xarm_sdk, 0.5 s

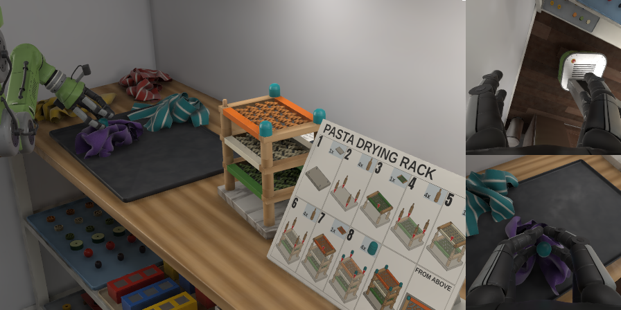R 556 -34 94, 48 -54 -70, -75 -66 -1, 0, tips 18 -6 146, 18 7 146, -18 19 146, -18 -18 146. L 246 437 68, 0 0 -100, 0 -100 0, 126, tips 18 74 147, 18 -74 147, -18 -74 147, -18 74 147. Base. Camera -744 -1438 803, 73 55 -41, 58 -81 -5
right.set_servo_cartesian([556.4, -33.9, 93.6, -179.4, -45.8, -49.1])
right.set_gripper_position(0)
right.move_thumb(18.5, -6.1, 146.1)
right.move_index(18.4, 7.2, 146.0)
right.move_middle(-18.4, 19.2, 146.3)
right.move_ring(-18.4, -17.9, 146.3)
left.set_servo_cartesian([246.0, 437.5, 67.7, 179.8, 0.1, 0.0])
left.set_gripper_position(850)
left.move_thumb(18.4, 74.0, 146.6)
left.move_index(18.4, -74.1, 146.5)
left.move_middle(-18.4, -74.1, 146.5)
left.move_ring(-18.4, 74.1, 146.5)
base.move(0.0, 0.0, 0.0)

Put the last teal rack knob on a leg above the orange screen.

right.set_servo_cartesian([542.4, -149.4, 146.5, -180.0, -46.0, -49.1])
right.move_thumb(18.5, -3.5, 144.9)
right.move_index(18.4, 3.2, 144.9)
right.move_middle(-18.4, 13.9, 144.6)
right.move_ring(-18.4, -12.6, 144.5)
left.set_servo_cartesian([246.1, 437.6, 67.8, 180.0, 0.1, 0.0])
base.move(-0.2, -0.1, 0.0)
